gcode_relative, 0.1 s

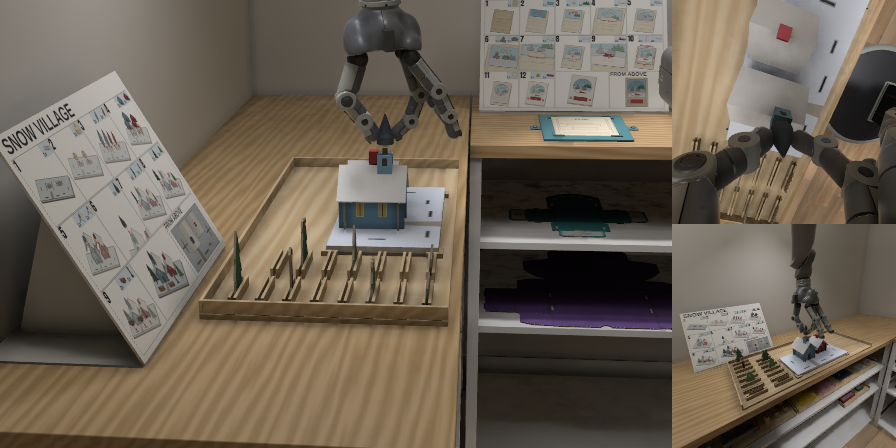R 562 -29 171, -4 -1 -100, -98 -20 4, 15, tips 0 -22 175, 30 103 173, 0 16 177, -30 94 177. Base. Camera 524 1552 531, 7 -95 -31, -100 -7 -2

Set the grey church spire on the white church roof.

G91 G1 X-0.1 Y0.0 Z-1.6 A0.2 B0.1 C0.0 S0.2
